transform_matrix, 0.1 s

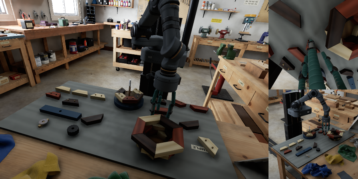R 499 126 59, 0 -1 -100, 95 31 -1, 68. Base. Camera 1058 161 459, -85 -26 -47, -33 94 8
matrix: -0.313 0.950 -0.003 0.499 0.950 0.313 -0.008 0.126 -0.007 -0.005 -1.000 0.059; gripper: 0.068
base: 0.000 0.000 0.000

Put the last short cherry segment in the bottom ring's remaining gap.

matrix: -0.329 0.944 0.001 0.500 0.944 0.329 -0.002 0.129 -0.002 0.001 -1.000 0.056
